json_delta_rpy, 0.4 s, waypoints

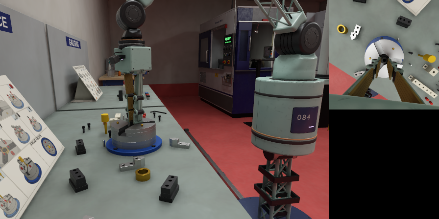R 190 -743 108, 0 0 -100, -87 -49 0, 25. Camera 977 -755 307, -96 15 -22, 15 99 -1

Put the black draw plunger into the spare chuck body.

{"arm": {"position": {"x": 0.0, "y": 0.0, "z": -1.0}, "rotation": {"roll": 0.0, "pitch": -0.1, "yaw": 0.0}, "grip": 0.21}}
